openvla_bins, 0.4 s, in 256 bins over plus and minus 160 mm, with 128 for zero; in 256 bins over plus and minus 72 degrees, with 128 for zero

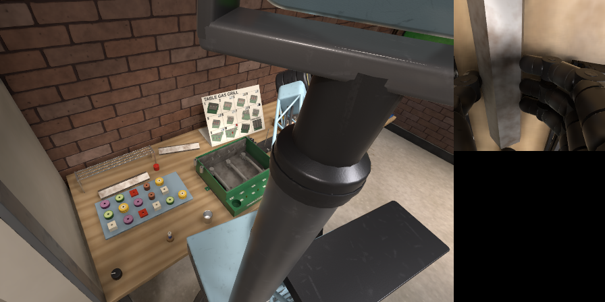R 443 11 1428, -19 63 76, 59 69 -42, 49, tips 0 -75 178, 30 -3 166, 0 -3 166, -30 -3 166. Base. Camera 947, 9 -73 -68

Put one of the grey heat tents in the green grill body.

129 118 119 128 128 128 57 128 128 128 128 128 128 128 128 128 128 128 128 128 128 128
